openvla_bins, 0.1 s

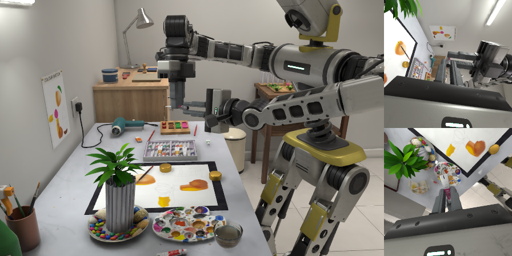R -41 -68 864, 0 98 19, 61 -15 78, 13. L -10 -55 841, -79 -11 60, 5 -99 -12, 11. Base. Camera 572, 0 -94 -34

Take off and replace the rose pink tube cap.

128 128 128 123 127 132 21 128 128 128 162 133 103 19 128 128 128
